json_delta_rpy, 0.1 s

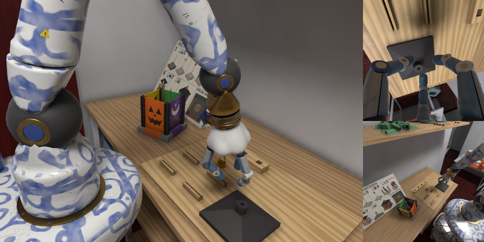R 405 -120 120, 27 -5 -96, 78 -57 25, 39, tips 0 -28 146, 24 14 146, -24 14 146. Base. Camera 36 -435 496, 50 73 -46, 84 -54 5

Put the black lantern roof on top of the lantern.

{"arm": {"position": {"x": -0.9, "y": -9.7, "z": -5.7}, "rotation": {"roll": -0.1, "pitch": 0.4, "yaw": 0.3}}}
